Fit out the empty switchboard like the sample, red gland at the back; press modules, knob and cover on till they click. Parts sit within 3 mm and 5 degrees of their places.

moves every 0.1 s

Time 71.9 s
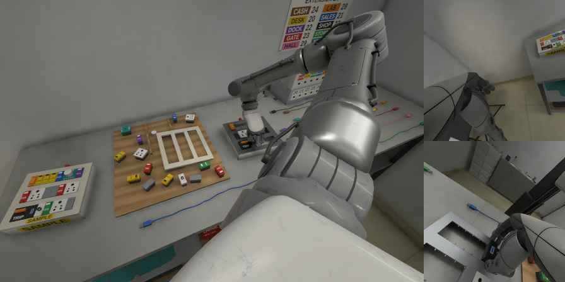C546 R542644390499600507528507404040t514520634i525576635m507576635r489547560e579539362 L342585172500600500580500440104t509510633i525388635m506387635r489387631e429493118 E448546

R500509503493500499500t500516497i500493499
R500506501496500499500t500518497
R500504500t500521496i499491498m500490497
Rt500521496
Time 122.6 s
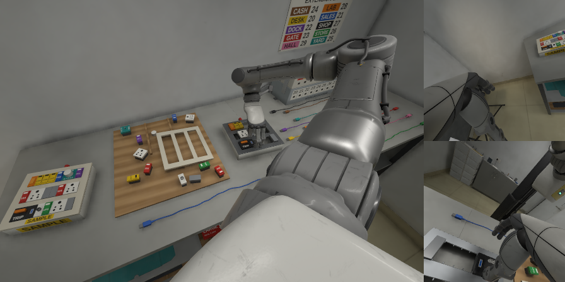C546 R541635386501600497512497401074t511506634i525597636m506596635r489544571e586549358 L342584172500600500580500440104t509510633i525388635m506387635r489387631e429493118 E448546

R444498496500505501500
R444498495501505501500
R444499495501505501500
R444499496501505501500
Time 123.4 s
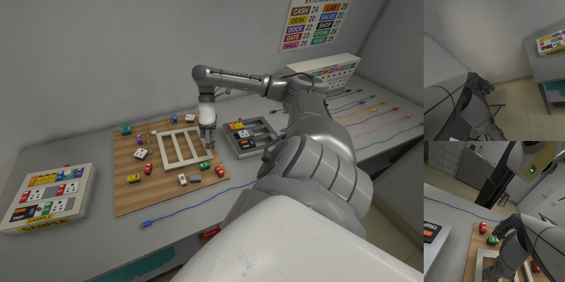C546 R493635384501600497498497400074t511506634i525597636m506596635r489544571e563575369 L342584172500600500580500440104t509510633i525388635m506387635r489387631e429493118 E448546

R444500496501505501500
R445501496501505501500
R445502496501505501500
R445502496501505501500
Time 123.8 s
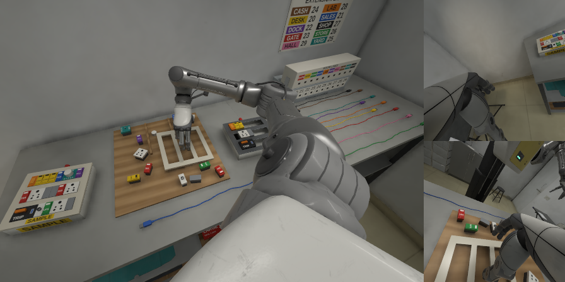C546 R469635382500600498491498400074t511506634i525597636m506596635r489544571e545584372 L342585172500600500580500440104t509510633i525388635m506387635r489387631e430493118 E448546

R445502497501505501500
R445503496501505501500e450507502
R445503496501505501500
R445504497501506501500
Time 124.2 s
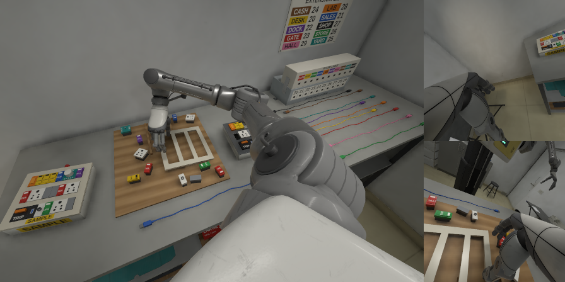C546 R446636380501600498484499401074t511506634i525597636m506596635r489544571e525587372 L342585172500600500580500440104t509510633i525388635m506387635r489387631e430493118 E448546

R446506497501507501500
R449508497501507501500
R455509497501508500500
R467510498502508500500
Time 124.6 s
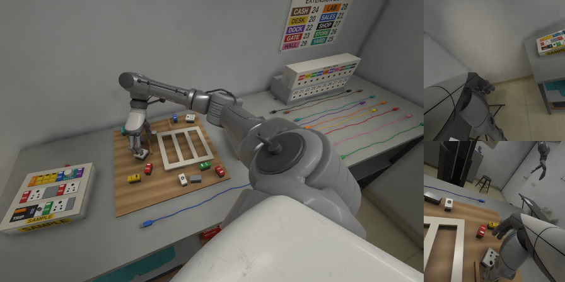C546 R425639379501600499475499403074t511506634i525597636m506596635r489544571e506589369 L343585172500600500580500440104t509510633i525388635m506387635r489387631e430493118 E448546

R481510499502507501500
R492507500501505502500
hold
R502501501
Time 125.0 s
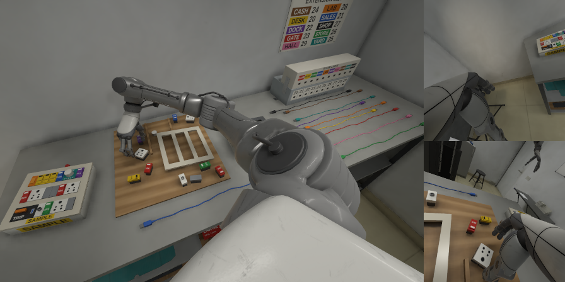C546 R419642379500600500468500405074t511506634i525597636m506596635r489544571e502590368 L343585172500600500580500440104t509510633i525388635m506387635r489387631e430493118 E448546

hold
hold
R501499500
hold
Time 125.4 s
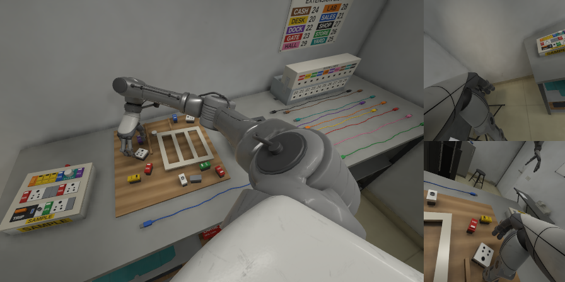C546 R419642379500600500468500405074t511506634i525597636m506596635r489544571e502590368 L343585172500600500580500440104t509510633i525388635m506387635r489387631e430493118 E448546

R502499501
hold
hold
hold
R501508499500501500500t500502500i500497500m500497500
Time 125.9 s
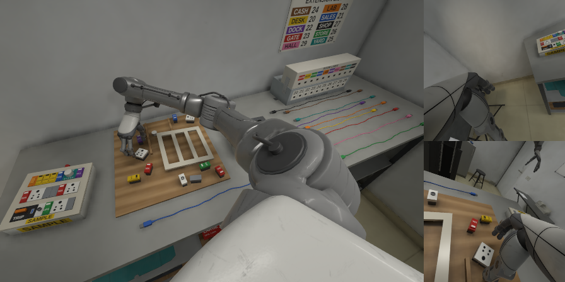C546 R419642379500600500468500405074t511506634i525597636m506596635r489544571e502590368 L343585172500600500580500440104t509510633i525388635m506387635r489387631e430493118 E448546

R501517499t501506500i500494500m500493500
R501522499500501499500t501509500i500491500m500490500
R501519499501501500500t502510500i500490500m500489500
R501513499t502510500i500489500m500489500
